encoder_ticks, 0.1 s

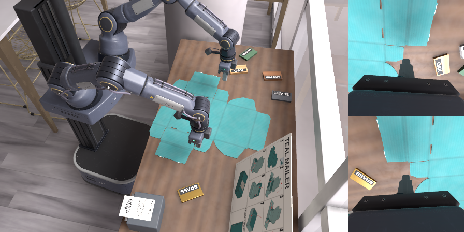R joints -1 58 0 61 -23 63 13, 621 -198 78, 0 0 -100, 1 100 0, 0. L joints -1 58 0 61 -23 63 12, 623 197 79, 0 0 -100, 0 100 0, 0. Torso joints 522. Base. Camera 810 -831 1112, -26 56 -79, 93 36 -5
2033,2709,2049,2743,1788,2767,2193,0,2031,2710,2047,2742,1791,2764,2184,0,522,0,0,2048

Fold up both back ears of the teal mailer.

2042,2752,2041,2744,1783,2721,2200,0,2045,2750,2041,2745,1786,2714,2183,0,522,0,0,2048
